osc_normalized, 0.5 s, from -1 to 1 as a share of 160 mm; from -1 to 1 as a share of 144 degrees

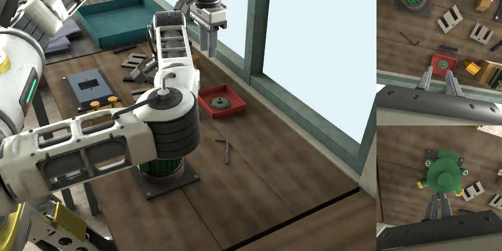R 368 123 161, 0 0 -100, -72 69 0, 9. L 476 322 216, 0 0 -100, -32 95 0, 34. Base. Camera 326 -605 679, 8 79 -60, 99 -12 -3

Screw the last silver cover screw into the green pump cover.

[0.002, -0.003, -0.001, 0.000, 0.000, -0.435, 0.99, 0.000, 0.000, 0.000, 0.000, 0.000, 0.000, 0.39, 0.000, 0.000, 0.000]
